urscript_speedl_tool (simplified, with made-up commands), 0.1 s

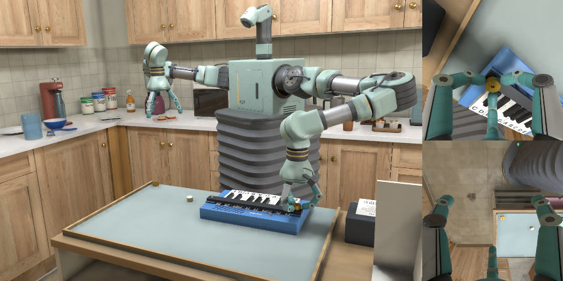R -221 228 1511, 0 100 0, 55 0 -83, 142, tips 0 -82 147, 71 41 147, -71 41 147. L 226 442 972, 0 100 0, -72 0 -69, 30, tips 0 24 132, 19 -11 132, -20 -12 132. Base. Camera 505, -1 23 97, 100 4 0

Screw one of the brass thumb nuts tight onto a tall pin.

right: speedl(in_tool([0.000, 0.000, 0.000, 0.00, 0.00, 0.00]), a=5)
right: rq_move(0)
right: set_thumb([0.000, 0.000, 0.000])
right: set_index([0.000, 0.000, 0.000])
right: set_middle([0.000, 0.000, 0.000])
left: speedl(in_tool([0.000, 0.000, 0.000, 0.00, 0.00, -2.09]), a=5)
left: rq_move(200)
left: set_thumb([0.000, 0.000, 0.000])
left: set_index([0.008, -0.010, 0.011])
left: set_middle([0.000, 0.000, 0.000])
set_base([0.000, 0.000, 0.00])
